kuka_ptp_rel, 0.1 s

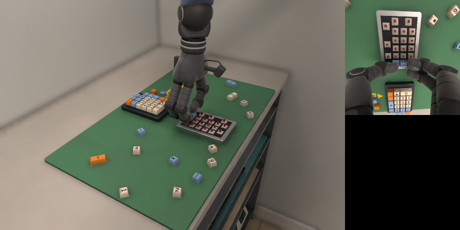R joints 109 26 -124 106 -59 12 52, 732 -95 36, -3 6 -100, -44 90 6, 19, tips 0 -21 157, 15 20 160, -15 20 160. Torso joints 694. Base. Camera 194 257 458, 73 -41 -55, -49 -87 -1

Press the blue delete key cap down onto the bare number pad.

PTP_REL {A1 0.39, A2 -0.20, A3 0.08, A4 0.31, A5 -0.46, A6 -0.20, A7 0.44}
GRIP(19.8)
